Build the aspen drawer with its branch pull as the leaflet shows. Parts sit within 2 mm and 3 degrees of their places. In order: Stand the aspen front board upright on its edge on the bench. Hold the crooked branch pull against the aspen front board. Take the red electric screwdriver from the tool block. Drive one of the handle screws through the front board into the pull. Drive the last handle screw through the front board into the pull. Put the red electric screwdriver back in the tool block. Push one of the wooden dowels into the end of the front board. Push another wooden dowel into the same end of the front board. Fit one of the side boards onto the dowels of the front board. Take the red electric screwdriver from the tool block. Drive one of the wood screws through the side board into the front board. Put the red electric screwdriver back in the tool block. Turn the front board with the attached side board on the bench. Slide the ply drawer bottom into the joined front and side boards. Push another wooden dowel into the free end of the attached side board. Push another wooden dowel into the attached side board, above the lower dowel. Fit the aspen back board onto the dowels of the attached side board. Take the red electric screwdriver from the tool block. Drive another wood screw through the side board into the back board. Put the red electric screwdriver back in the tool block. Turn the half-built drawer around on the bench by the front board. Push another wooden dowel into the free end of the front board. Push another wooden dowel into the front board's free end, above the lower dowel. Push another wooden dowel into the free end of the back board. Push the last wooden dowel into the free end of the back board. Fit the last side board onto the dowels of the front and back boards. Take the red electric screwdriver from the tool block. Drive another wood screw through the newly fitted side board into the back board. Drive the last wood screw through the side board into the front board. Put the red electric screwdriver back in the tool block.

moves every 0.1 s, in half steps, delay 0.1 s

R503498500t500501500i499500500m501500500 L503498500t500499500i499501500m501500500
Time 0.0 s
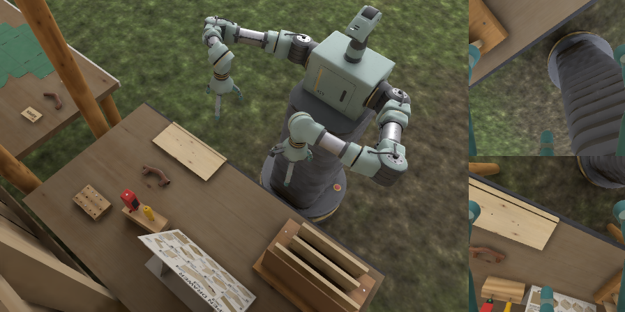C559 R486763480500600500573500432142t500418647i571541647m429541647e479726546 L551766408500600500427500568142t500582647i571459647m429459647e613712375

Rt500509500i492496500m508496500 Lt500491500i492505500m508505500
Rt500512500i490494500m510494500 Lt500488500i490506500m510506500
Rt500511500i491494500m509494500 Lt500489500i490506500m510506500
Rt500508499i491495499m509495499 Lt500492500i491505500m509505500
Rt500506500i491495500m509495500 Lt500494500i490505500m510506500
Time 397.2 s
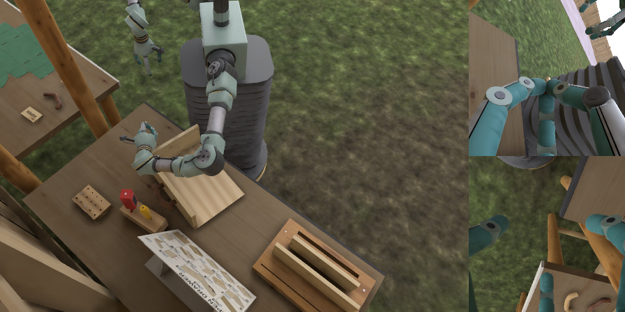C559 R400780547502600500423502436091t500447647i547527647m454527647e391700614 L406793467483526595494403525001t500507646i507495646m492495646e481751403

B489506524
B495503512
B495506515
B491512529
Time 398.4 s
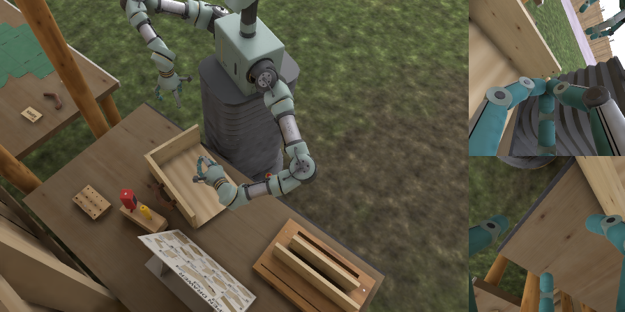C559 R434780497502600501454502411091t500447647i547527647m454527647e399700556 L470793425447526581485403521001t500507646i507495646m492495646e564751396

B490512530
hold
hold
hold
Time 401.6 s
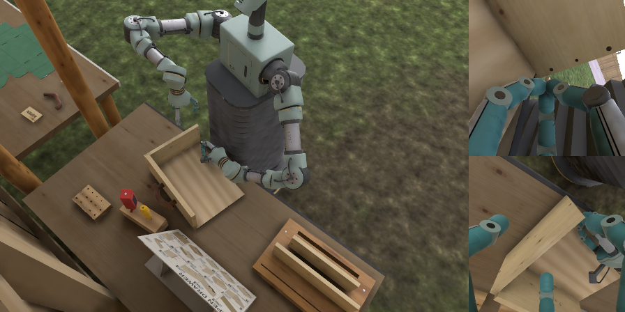C559 R443786482502600502581500442091t500447647i547527647m454527647e399721536 L465830469441526576483403520001t500507646i507495646m492495646e559783404

R500510490498422499500
R500510490500422500500
R499508492500422500500
R499508492500422500500 Lt500494497i487504493m511505494
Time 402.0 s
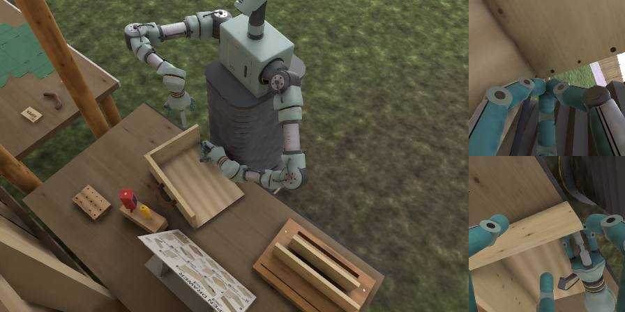C559 R443788480502600502598499479091t500447647i547527647m454527647e399728534 L464830470441526576483403520001t500507646i507495646m492495646e559784404

R499508492498422499500
R500510490498422499500
R500510490498422499500e505550486
R500510490498422499500e505554489 Li488505493
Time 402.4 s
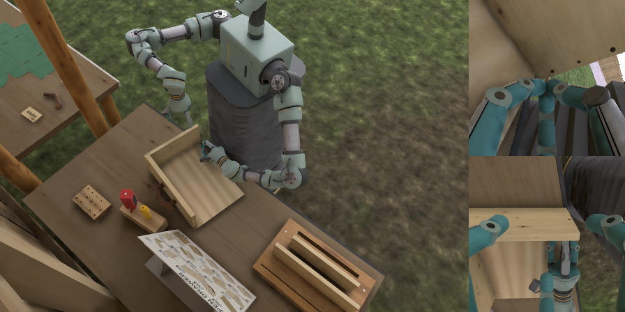C559 R442789478501600502598498519091t500447647i547527647m454527647e400734533 L464830470441526576483403520001t500507646i507494646m492495646e559784404

R500510490498422499500
R500508490497422500500
R499510492497422500500
R500510490497422500500
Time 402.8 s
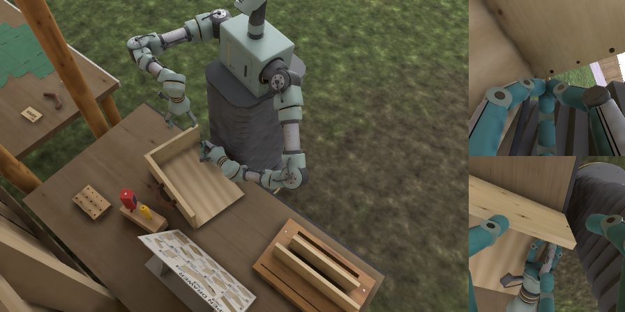C559 R442791476501600502583498556091t500447647i547527647m454527647e400741531 L464830470441526576483403520001t500507646i507495646m492495646e559783404

R500510490498420499500
R500508490498420499500e512548487
R500510490498422499500e514552488
R500510490498422499500
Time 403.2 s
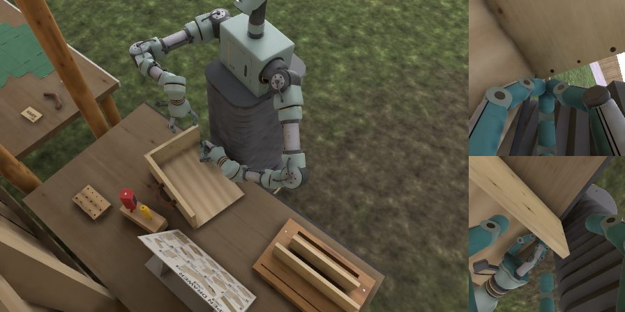C559 R442793474501600501553498585091t500447647i547527647m454527647e402747529 L464830470441526576483403520001t500507646i507495646m492495646e558783404

R500510490498422499500
R500508490500422500500
R500508490499422502500e510526490
R500510490500422500500e510524490
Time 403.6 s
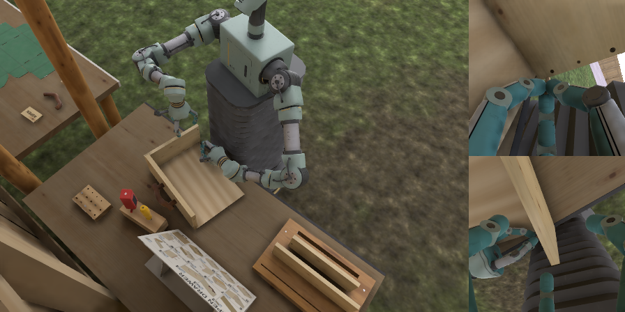C559 R442794472501600501515499599091t500447647i547527647m454527647e404754528 L464830470441526576483403520001t500507646i507495646m492495646e559783404

R500510490498422499500e507518493
R500508490498422499500e507518493
R500508490498422499500e506512495
R500508490498426499500e506514495
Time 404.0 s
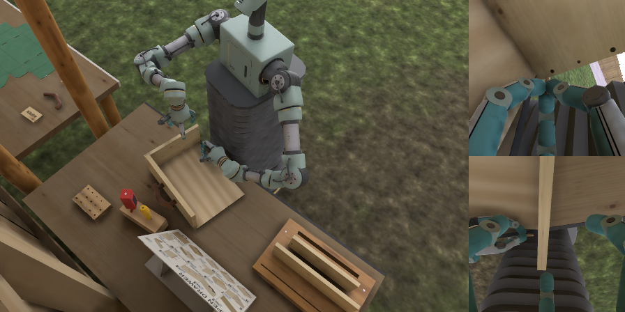C559 R442796470500600501475499597091t500447647i547527647m454527647e405756526 L464830470441526576483403520001t500507646i507495646m492495646e559784404

R500506493498438499500e508518496
R501504496498452499500
hold
hold
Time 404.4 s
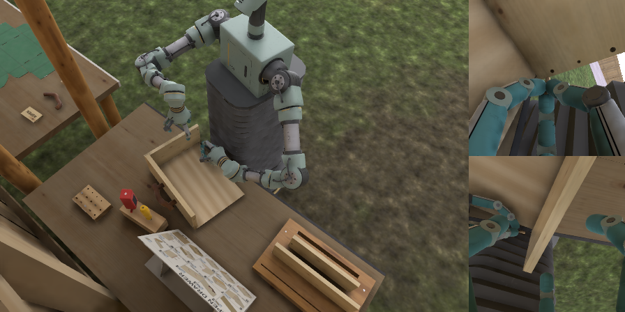C559 R442798469501600501444500583091t500447647i547527647m454527647e406758526 L464830470441526576483403520001t500507646i507495646m492495646e559783404

Li489506493
R500498503
hold
hold
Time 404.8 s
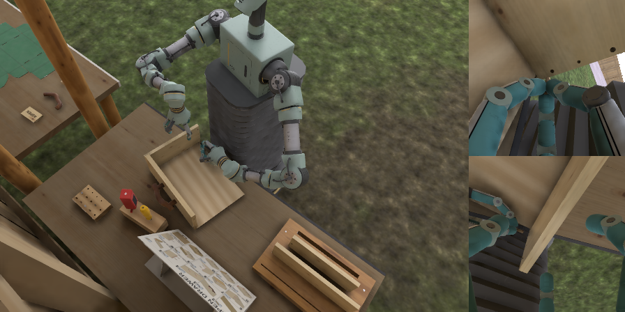C559 R442798468501600500439500579091t500447647i547527647m454527647e406759526 L464830470441526576483403520001t500507646i507495646m492495646e559783404

hold
R500498503
hold
L502498501
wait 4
R500510507499498502500t500508500i493496500m507496500
R496528512t500512500i490494500m510494500
R495560514t500512500i490494500m510494500
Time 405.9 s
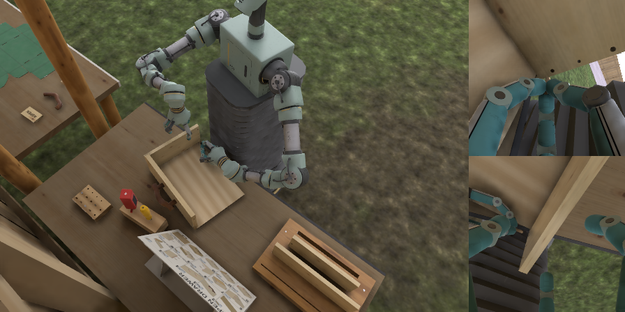C559 R442799469501600500439500579084t500451647i544525647m456525647e406759526 L464830470441526576483403520001t500507646i507495646m492495646e559783404

R494588515t500512500i490494500m510494500
R496610512t500512500i489494500m511494500e524594528
R499620509t500513500i489494500m511494500
R501612506t500513500i489493500m511494500
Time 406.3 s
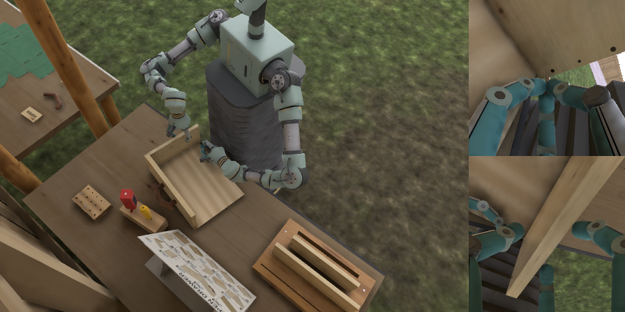C559 R441811470500600500438500579055t500466647i532518647m469518647e408770529 L464830470441526576483403520001t500507646i507495646m492495646e559783404

R502596504t500513500i489493500m511494500
R502570504t500513500i488493500m511494500
R500548503t500512499i488493499m511493499
R500534503t500502499i496498499m504498499
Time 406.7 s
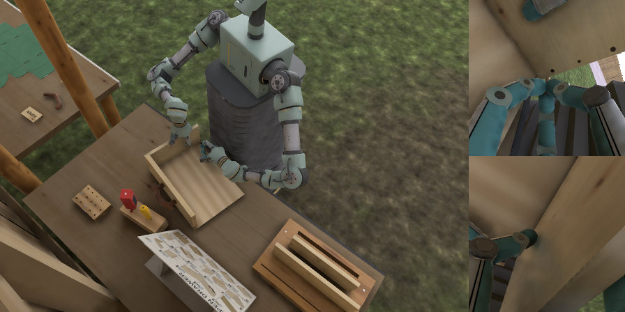C559 R441826470500600500438500579026t500481648i519511647m481511647e413782533 L464830470441526576483403520001t500507646i507495646m492495646e559784404

R498528503t500512493i487492491m513492492
R499526504t500528480i470481473m530482474
R500524503t500541466i459475453m541475453
R499524504t500542464i466475459m534475459
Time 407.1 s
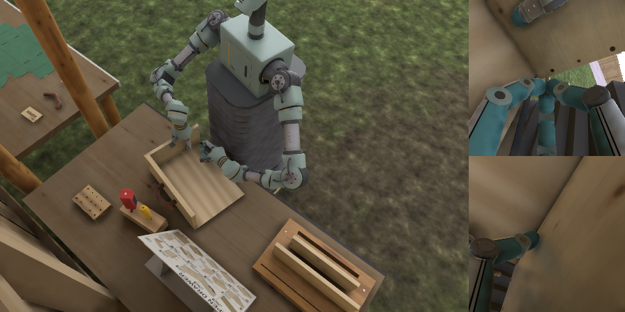C559 R441829470500600499438501579008t500483646i505508641m494508641e415786534 L464830470441526576483403520001t500507646i507495646m492495646e559784404

R499526504i466475457m534475457
Rt500541465
Rt500541466
hold
hold
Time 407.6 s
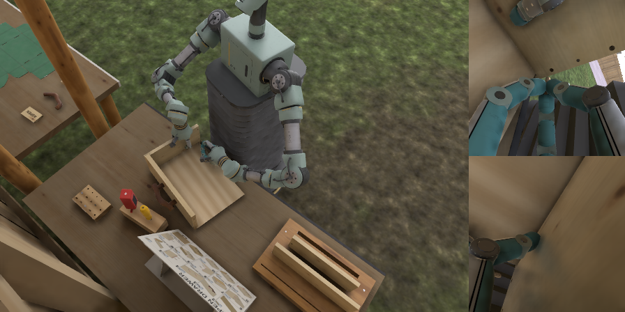C559 R441829470500600499438501578008t500484645i504509640m495509641e416787534 L464830470441526576483403520001t500507646i507495646m492495646e558784404

hold
hold
Lt499495497i488505493m512505493
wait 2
L499498502
L496498502
L494498505502500501500
L491498509
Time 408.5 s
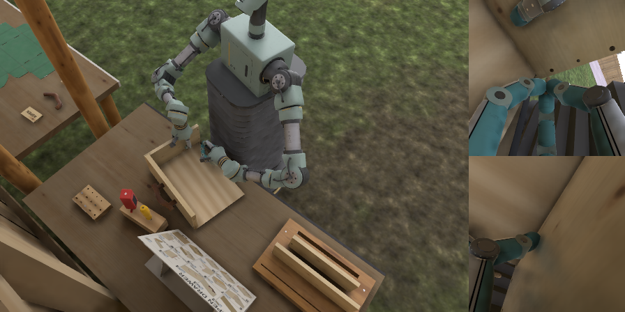C559 R441829470500600499438501578008t500484645i504509640m495509641e416787534 L464830470441526576483403520001t500507646i507495646m492495646e558784404

L490496510
L489496512502500501500
L489496512
L489498512502502501500
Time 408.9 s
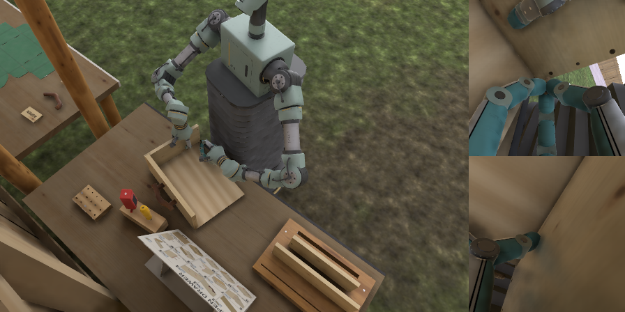C559 R441829470500600499438501578008t500484645i504509640m495509641e416787534 L463830471441525577484403519001t500507646i507495646m492495646e557785405

L490498510
L491498509
L493498510
L493500510
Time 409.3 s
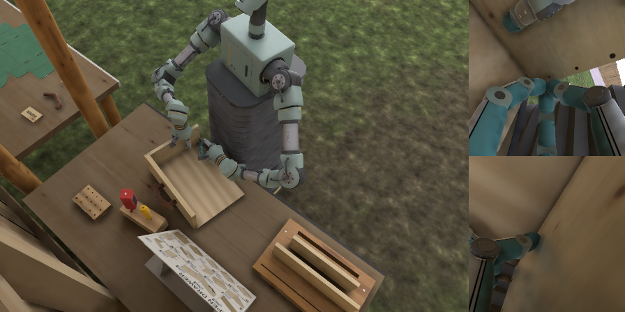C559 R441829470500600499438501578008t500484645i504509640m495509641e416787534 L462829473441524577485403519001t500507646i507495646m492495646e556786405

L493500510
L492500511
L489498512t499496498
L488500513t499496498m512506493
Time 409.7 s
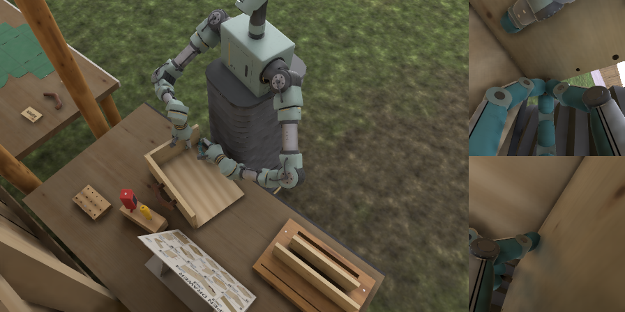C559 R441829470500600499438501578008t500484645i504509640m495509641e416787534 L461830474441524577485403519001t500506645i507494646m492494646e555786405

L487500515t499496498
L488500513t499496498
R501528506 L491500513
hold
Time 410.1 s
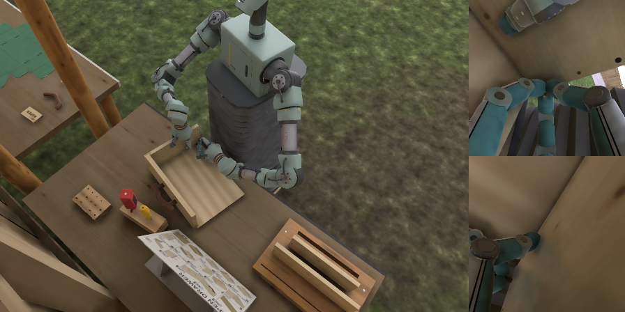C559 R441829470500600499438501578008t500484645i504509640m495509641e416787534 L460830475441524577485403519001t500507645i506494646m492493646e554787406

Lt499495498i491506495m511508493
hold
hold
L499498502500500500500
Lt499495497i492505495m510510493
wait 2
L499498502
